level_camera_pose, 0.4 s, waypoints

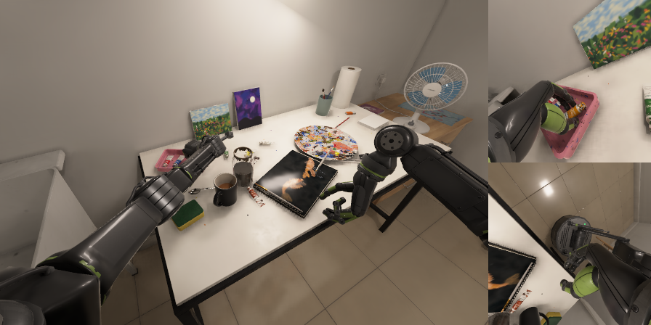R 223 443 340, -69 66 30, 30 64 -71, 24, tips 15 27 124, 24 67 125, 6 66 125, -10 40 66, -22 39 60. L -207 564 679, -19 95 24, 74 30 -60, 19, tips 15 -28 125, 24 -62 126, 6 -63 126, -10 -43 56, -22 -42 51. Camera 589, 0 65 76, 100 0 0
R556611335431566530530564429024t500500500i500500500m500500500r500500500l500500500 L448641420481595524574530440019t500500500i500500500m500500500r500500500l500500500

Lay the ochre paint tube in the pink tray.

L448639420481595524574530439032t500504500i500493500m500493500r500501503l500501504
